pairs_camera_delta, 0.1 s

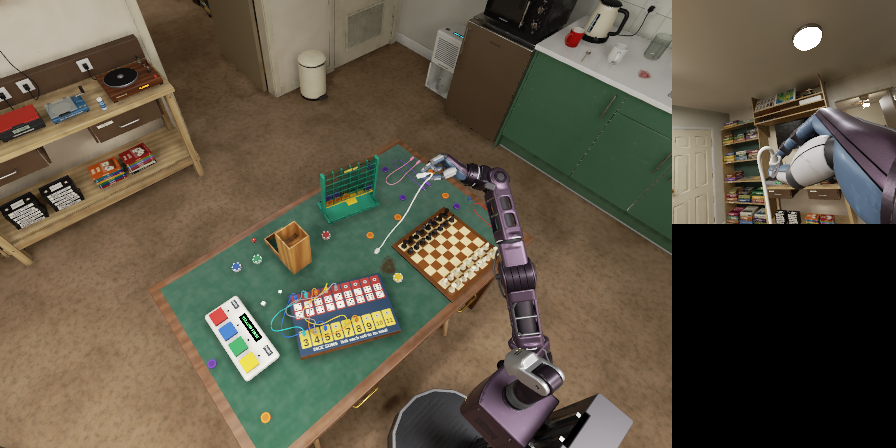R 247 -139 1049, -92 39 2, -39 -91 -15, 1, tips 12 30 105, 15 49 106, 6 37 54, -8 36 48, -18 35 43. Base. Camera 1472, 0 -59 -81

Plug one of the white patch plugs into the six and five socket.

position x=-1 y=+1 z=-1 rotation rx=-0.1 ry=-0.7 rz=-0.2 grip=-1 thumb thumb_x=+1 thumb_y=+10 thumb_z=-3 index index_x=+0 index_y=-9 index_z=-3 middle middle_x=+0 middle_y=+1 middle_z=-1 ring ring_x=+0 ring_y=+0 ring_z=+0 little little_x=+1 little_y=+0 little_z=+0 | base forward=+0 left=+0 turn_left=+0.0
